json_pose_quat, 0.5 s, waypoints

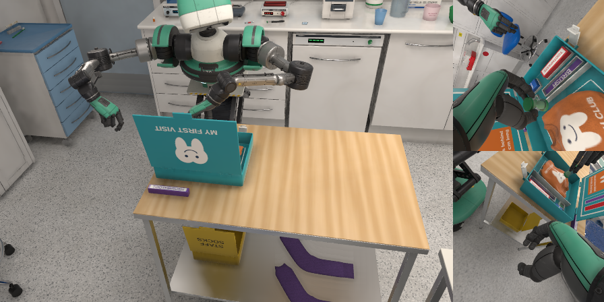R 516 -323 909, 0 -18 -98, 5 98 -18, 34, tips 15 23 124, 24 71 125, 7 72 126, -10 40 66, -21 39 60. L 561 64 937, 32 0 -95, 4 100 1, 21, tips 15 -28 124, 23 -64 125, 6 -64 125, -10 -42 56, -22 -42 51. Base. Camera 1659 427 1739, -77 -19 -62, -19 98 -6
{"right": {"position": [0.516, -0.323, 0.909], "rotation": [0.002, 0.026, 0.995, -0.091], "gripper": 0.034, "thumb": [0.015, 0.023, 0.124], "index": [0.024, 0.071, 0.125], "middle": [0.007, 0.072, 0.126], "ring": [-0.010, 0.040, 0.066], "little": [-0.021, 0.039, 0.060]}, "left": {"position": [0.561, 0.064, 0.937], "rotation": [0.164, 0.019, 0.986, 0.001], "gripper": 0.021, "thumb": [0.015, -0.028, 0.124], "index": [0.023, -0.064, 0.125], "middle": [0.006, -0.064, 0.125], "ring": [-0.010, -0.042, 0.056], "little": [-0.022, -0.042, 0.051]}, "base": [0.000, 0.000, 0.000]}

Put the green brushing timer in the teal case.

{"right": {"position": [0.516, -0.323, 0.908], "gripper": 0.033, "index": [0.024, 0.072, 0.125], "little": [-0.021, 0.040, 0.059]}, "left": {"position": [0.627, 0.004, 0.911], "rotation": [0.172, 0.009, 0.985, 0.006], "gripper": 0.006, "thumb": [0.015, -0.035, 0.122], "index": [0.023, -0.060, 0.124], "middle": [0.006, -0.060, 0.124], "ring": [-0.011, -0.043, 0.056]}}
